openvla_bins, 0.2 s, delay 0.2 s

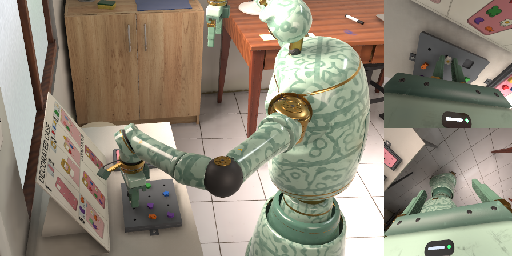R 80 -321 1685, -3 83 55, 26 -53 81, 110. L -167 206 1372, -3 83 56, -35 -53 77, 18. Base. Camera 984, 3 -83 -55

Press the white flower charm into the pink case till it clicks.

128 128 128 128 128 128 255 130 107 159 128 133 132 0 128 128 128
